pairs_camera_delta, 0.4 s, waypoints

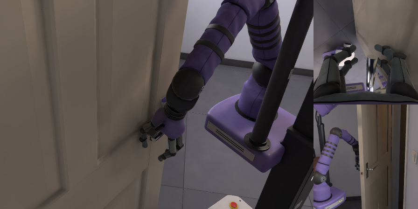R 1 122 975, -29 68 67, -75 -60 28, 43, tips 18 -30 147, 18 29 148, -18 30 147, -18 -29 147. Camera 1640, 9 -81 -58

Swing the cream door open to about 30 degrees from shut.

position x=+8 y=-27 z=-82 rotation rx=-5.0 ry=+3.5 rz=-5.8 grip=+22 thumb thumb_x=+0 thumb_y=-10 thumb_z=+0 index index_x=+0 index_y=+11 index_z=-1 middle middle_x=+0 middle_y=+10 middle_z=-1 ring ring_x=+0 ring_y=-11 ring_z=-1
